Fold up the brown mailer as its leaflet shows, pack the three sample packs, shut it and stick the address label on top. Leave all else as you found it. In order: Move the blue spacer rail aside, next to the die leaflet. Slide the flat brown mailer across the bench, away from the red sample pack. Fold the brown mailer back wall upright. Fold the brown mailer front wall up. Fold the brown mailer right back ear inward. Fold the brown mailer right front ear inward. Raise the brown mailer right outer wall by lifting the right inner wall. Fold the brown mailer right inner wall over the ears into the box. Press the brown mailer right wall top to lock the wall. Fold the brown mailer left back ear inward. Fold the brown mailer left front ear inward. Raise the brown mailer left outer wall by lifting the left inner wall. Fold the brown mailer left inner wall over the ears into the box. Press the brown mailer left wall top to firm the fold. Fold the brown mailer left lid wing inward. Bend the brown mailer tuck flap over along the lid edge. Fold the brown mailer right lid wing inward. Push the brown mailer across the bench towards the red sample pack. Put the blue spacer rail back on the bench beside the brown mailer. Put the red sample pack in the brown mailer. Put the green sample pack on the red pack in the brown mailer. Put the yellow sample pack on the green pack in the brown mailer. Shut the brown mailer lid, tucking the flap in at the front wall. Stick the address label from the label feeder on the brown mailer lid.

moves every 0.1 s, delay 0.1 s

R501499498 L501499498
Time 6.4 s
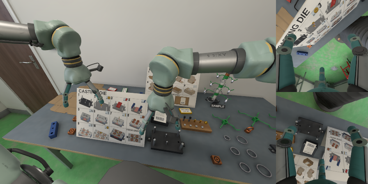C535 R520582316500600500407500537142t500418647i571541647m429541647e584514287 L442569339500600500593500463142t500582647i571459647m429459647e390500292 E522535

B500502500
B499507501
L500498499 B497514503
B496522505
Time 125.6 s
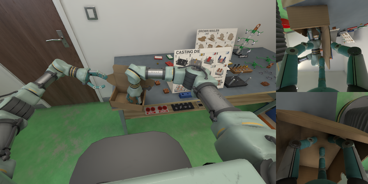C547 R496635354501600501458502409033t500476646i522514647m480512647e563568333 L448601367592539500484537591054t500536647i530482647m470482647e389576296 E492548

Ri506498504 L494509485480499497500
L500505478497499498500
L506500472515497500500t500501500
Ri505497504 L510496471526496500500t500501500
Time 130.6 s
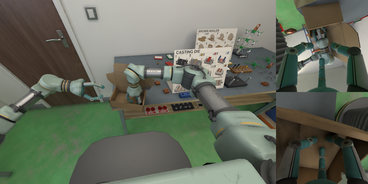C547 R496635353503600499458500409031t500476646i522509647m480512646e561567333 L447603350592535516476518595054t500535647i530482647m470482647e373584273 E492548

R504515499m495503504 L478509549517512502500
Ri500501501 L483508546515510502500
Rt500497502 L494507543511507502500
Ri499502501m494502504 L504508541507504502500
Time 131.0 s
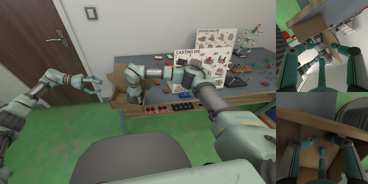C547 R496635353502600499458500409031t500477646i522508646m480512646e562568333 L440606365593534511489500599054t500535647i530482647m470482647e384582288 E492548

Rm493502504 L515506532
Ri499503501 L523504518
Rt500496502i499504501 L528502504
Ri498504500 L530500496
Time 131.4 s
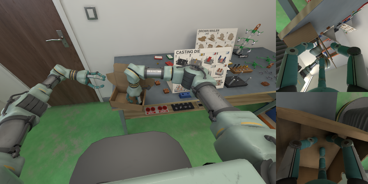C547 R496635353502600499459500409030t500477646i522509647m480512646e561567333 L443608376593535509493494600054t500535647i530482647m470482647e397578301 E492548

Rt500495502i498505500m492502504 L524499489501499500500
L514498481502499500500
L506499473504499500500
Ri500502501 L504498468506499501500
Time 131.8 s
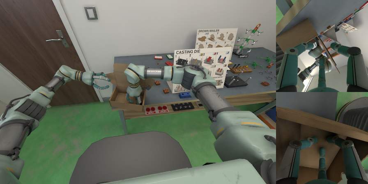C547 R496635353502600499459500409030t500477646i520513646m480512646e561567333 L451609373593535510492493599054t500535647i530482647m470482647e394582297 E492548

Rt500494502m491502505 L507498468507499501500
Ri501501501 L513498469506499501500
Rm490502505 L520498473t500497499
L526498478t500496499
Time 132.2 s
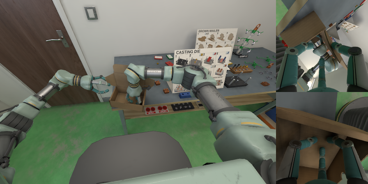C547 R496635353502600499459500409030t500477647i520512647m481512646e562568333 L453608363592536514491486599056t500538647i530482647m470482647e384587286 E492548

L530497485499501499500t500496499
Ri501502500m489502504 L533496492496501499500t500496500
Rm488502504 L529496497495501499500t500496500
L520497500t500496500
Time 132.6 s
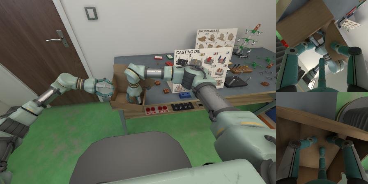C547 R496635354502600499459500409031t500476647i520512647m481512646e562568333 L461608357593535514490486599054t500536647i530482647m470482647e383589283 E492548

L502500501500500500500
Ri502500501m487502505 L482503501504500501500
L465503502505500501500t500501500
Rm486502505 L455502506
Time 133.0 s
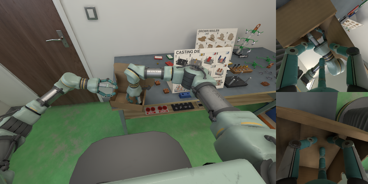C547 R496635354502600500459500409031t500476646i520513646m481512646e561568333 L464607357593535513491487599051t500532646i530482647m470482647e384590284 E492548

Rt500495502 L461500507t500502500
Ri502500501 L476499506t500502500
Rm485503505
Ri502499501
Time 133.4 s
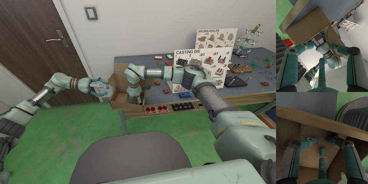C547 R496635354502600500459500409031t500476646i520513647m481512646e562568333 L451608359592535515491484598053t500534646i530482647m470482647e381587282 E492548

Ri503499501
Rm484503505
R505514498t500491502i507501501m480505505 Lt500496500i496503500m503502500
R505508498t500482501i514505500m472510503 Lt500488500i489506500m510506500
R504499497t500480501i516506500m470511503 L501499499499499502500i490506500m510506500
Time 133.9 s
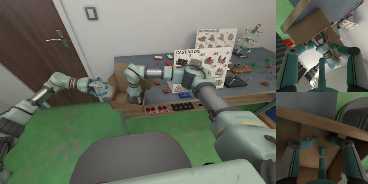C547 R496635353502600499459500409032t500475646i522512646m481511646e562568333 L450608359592535514491484598049t500533646i528484647m471483647e381587282 E492548

R502484496499502499500t500481501i514507500m469513502 L502498496492493510500t500497499i495503498m505503499
R499469494501504499500t500487500i504503500m472513502 L503496491484487519500t500488495i484510492m516509493
R500456493504511500500t500497499i498500499m494505500 L504493487478482526500t500497500i496503499m504502499
R505449492506516502500t500515497i484493496m526489495 L506492484475480529500t500488496i486508494m514508494
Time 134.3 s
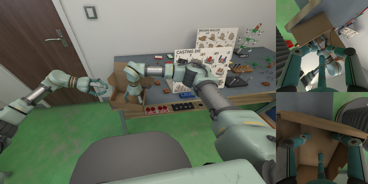C548 R496630351503600499456500410077t500454647i535519647m451523648e562565332 L450608356586549517484494598020t500520644i514492643m484491644e378583279 E492548

R513449491508520505500t500528493i473485490m544479487 L506492485475478530500t500504503i506496504m495497504
R522451490509518509500t500501500i499500501m499504499 L507494487474478531500t500504502
R538461488508512516500t500496502m491507502 L506495489474478531500m492496504
R553470486507505523500m489507504 L508495491476478531500
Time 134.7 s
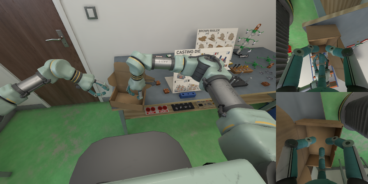C547 R501613349497600509438505421039t500469644i521512643m475514645e570557332 L451607352559579516460512591023t500521646i517490646m483490646e376568284 E492548

R565477484506500527500 L517497494483479528500
R568479485505498530500m502499500 L530500498490482525500
R557477498499496534500 L539503501496485522500
R545475514491495538500 L543505504499486520500
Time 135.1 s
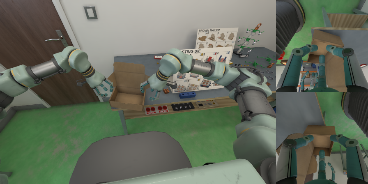C547 R519605344466593515438490422054t500465646i530517646m469518646e601562319 L456608350528596509436511576027t500522646i519489647m481489647e385556296 E492548

R534473528485494541500 L543506506501487519500
R529472534483494543500 L541509508500488517500
R527471535483495544500 L535517513498492513500
R522472535484495542500 L527527517496496507500
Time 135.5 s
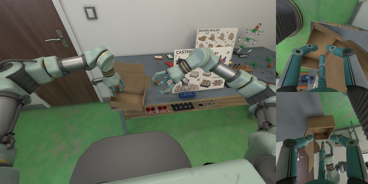C547 R530596353427569498457452423054t500465646i530517646m469518646e619570303 L470610353505599511425496566027t500522646i519489647m481489647e404550309 E492548

R500477535488496531500 L517536516495499503500
R473485534493497518500 L509541512495500501500
R452491530 L503545507496500500500
R445497523500500502500 L500543503497500500500
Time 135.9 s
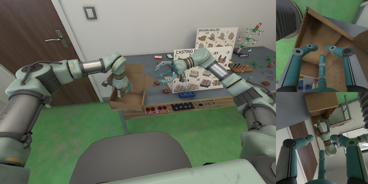C547 R529589364409539487480432430054t500465646i530517646m469518646e612576306 L475622358499600505424496564027t500522646i519489647m481489647e417554314 E492548

R447500516 L500534500498500500500
R452503510 L500522499
R467501505 L500514499
R482500501 L500511499500500500500
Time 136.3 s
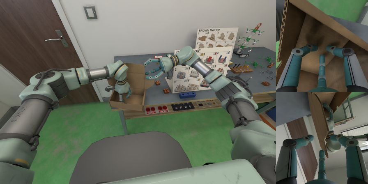C547 R512589370409539487481432430054t500465646i530517646m469518646e600578316 L476634358499600503424498564027t500522646i519489647m481489647e421562315 E492548

L499510498
L499511498499500500500
L499512499m500499500
hold
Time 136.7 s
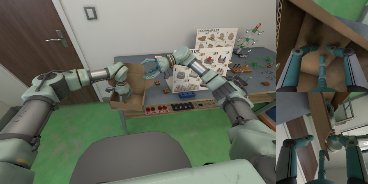C547 R509589371409539487481432429054t500465646i530517646m469518646e597579318 L476635359500600502424498564027t500522646i519490646m481490646e421564316 E492548

Lm500498501
Lt500498500i497500500m503501500
Lt500493498i492504497m509504497
Lt500489495i486508493m515508493
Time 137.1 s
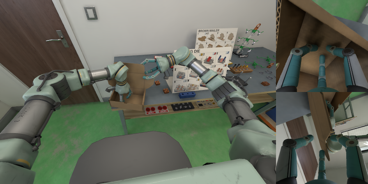C547 R509589372409539488481432429054t500465646i530517646m469518646e597579319 L476635360499600502423498564026t500521646i519490645m481490646e422564316 E492548

R499499500 Lt500489496i487507494
L501509495500501500500t500495499i495503498m505503498
L500508495501501502500t500512506i511493506m488493506
L500498498500500500500t500518509m486492507
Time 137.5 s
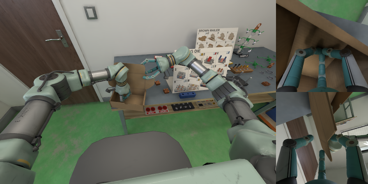C547 R509589371409539487481432430054t500465646i530517646m469518646e597579318 L476637359498600503424497564000t500509640i507496640m493496640e422564315 E492548

Lt500520509i514491508m484491508
Lt500519508i514491507m485491507
Lt500515505i511493505m488492505
L497505499i510494504m490494504
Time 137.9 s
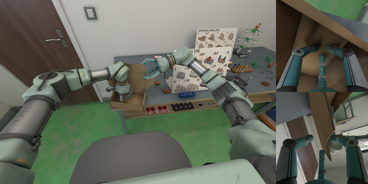C547 R509589371409539488481432430054t500465646i530517646m469518646e597579318 L476635359498600503424497564026t500523647i517490646m482490646e422563316 E492548

Li509495503m491495503
L496511497500500501500
L493518494501500502500t500505501
L492519493502500503500t500503500i507497502
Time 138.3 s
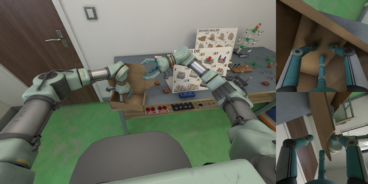C547 R509589371409539488481432429054t500465646i530517646m469518646e597579318 L476635360498600503424497564034t500527649i520488647m479487647e422563316 E492548

L492518493t500502500i507498503m495498502
L493517494t500499500
Lt500497500m498498503
Lt500496499m500499502
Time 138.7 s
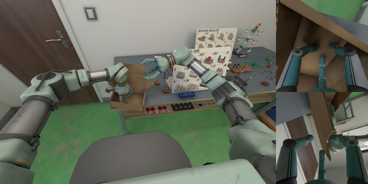C547 R509589372409539488481432429054t500465646i530517646m469518646e596579319 L476635360498600506424494565036t500529649i517488646m476487647e420564316 E492548

Lt500495498i510499504
Lt500494498m501500502
Li511500505m502499503
R498499500501499500500 Li512499505m502499503
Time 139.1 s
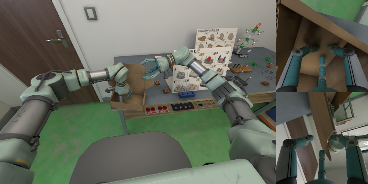C547 R509589372409539488481432429054t500465646i530517646m469518646e596579319 L476635359498600506424495564030t500524647i517488645m478489646e420564316 E492548

R497497501507496502500 Lt500499500i513500505
R496495503515494503500
R496495503521492504500 Li514499505m499497503
R497497503525492503500 L494515497i515499505
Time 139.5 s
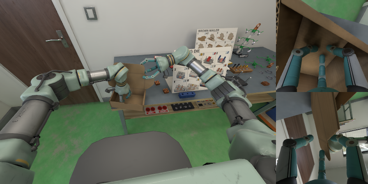C547 R508588372408538487486439422054t500465646i530517646m469518646e596579319 L476635359498600505424495564026t500522647i517488645m482490646e420564316 E492548

R497498503527494503500 Li515500505m497496503
R497498503528496502500 Li516500505
R497497504529500502500 Lm496496503
R498496505529503501500 Li517500506m495496503
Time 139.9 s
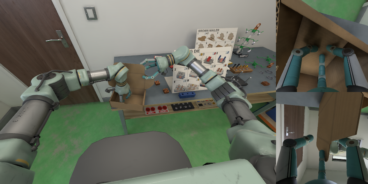C547 R508588373408538493493466406054t500465646i530518647m469517646e596579318 L476635359498600505424495564025t500522647i517488646m483490646e420564316 E492548

R498496506529506500500 Lm495495503
R498497505528507498500i500496500 Li518500506m494495503
R498499505528507497500i499494499m502503500
R497502505528507495500i498493499 Li520500506m494494503
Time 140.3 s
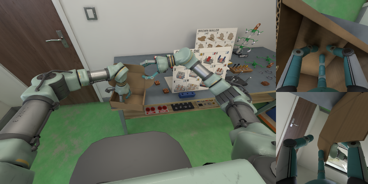C547 R508586376408538511487497401057t500465646i531525647m468514646e600582315 L475635359498600505424495564025t500522647i516489646m483490646e420564316 E492548

R497508506529507494500i498490499 Lm493494503
R496515507526507493500i499489500m503505500 Li521500506
R496522508514505496500i501488501m503506501 Li522500506
R495526508501503500500i504489501 Lm493493504
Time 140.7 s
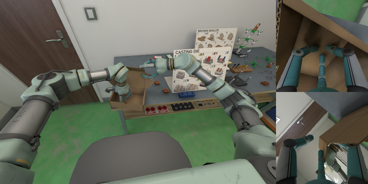C547 R508588378412538530480528406052t500465646i524523645m468514646e604584311 L475635360497600505423495564025t500522647i516489646m482490646e420564316 E492548

R496529509493500502500i507491502m504507501 Li523500506m492493504
R495530509491497502500i511493502m504508501 Li524500506
R496523507i513493502 Lm492492504
R498514503i515494502m505509500 Li525501506m491492504
